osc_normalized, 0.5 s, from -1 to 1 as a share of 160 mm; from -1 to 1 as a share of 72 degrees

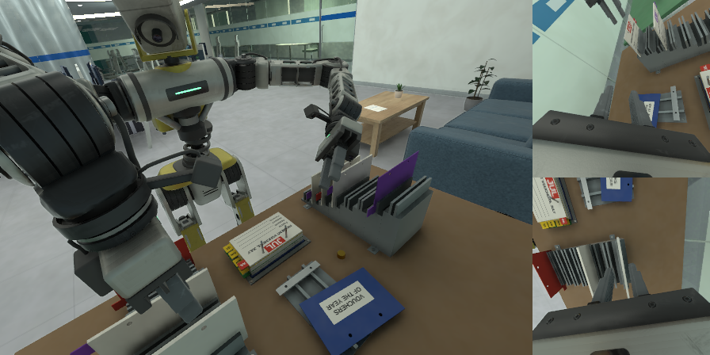R 599 -224 296, 7 12 -99, 100 6 8, 27. L 536 94 277, 49 -80 -34, -59 -1 -81, 29. Base. Camera 795 -216 544, -71 45 -54, 59 80 -11

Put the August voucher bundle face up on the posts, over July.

[0.035, -0.193, -0.033, -0.080, 0.054, -0.039, 0.51, 0.000, 0.000, 0.000, 0.000, 0.000, 0.000, 0.46, 0.000, 0.000, 0.000]
